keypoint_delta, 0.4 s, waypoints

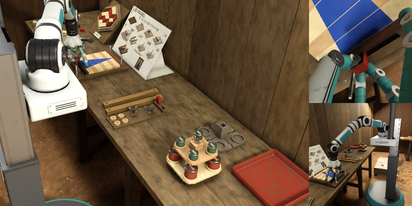R -393 962 1833, 3 100 1, -86 3 -51, 10, tips 0 -13 146, 90 -29 144, 7 10 145, -7 10 145, -90 -29 145. Base. Camera 1827, 3 56 83, 100 -5 0

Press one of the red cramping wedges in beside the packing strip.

R500510499503500503495500499t500529478i499500500m491478485r510478484l500500500 B500500500
